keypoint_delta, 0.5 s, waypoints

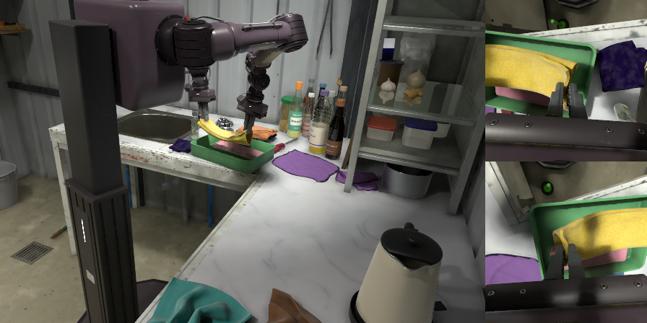R 44 509 1413, -15 98 10, -82 -18 54, 6. L -137 510 1534, 14 99 -10, -83 17 54, 7. Camera 676, 2 42 91, 100 -5 0

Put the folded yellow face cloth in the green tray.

R503582499511502492504503498 L512582496491502507498502501
